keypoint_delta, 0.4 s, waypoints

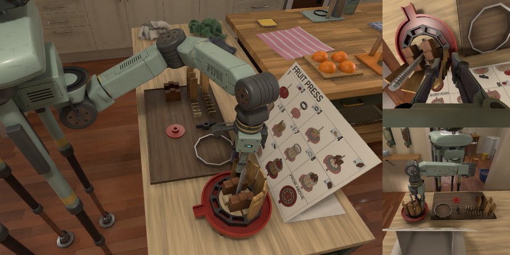R 136 559 415, 0 100 0, 6 0 100, 23. Base. Camera 702, 0 71 70, 100 0 0

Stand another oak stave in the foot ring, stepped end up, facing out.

R496454514500499497500500497 B500499500
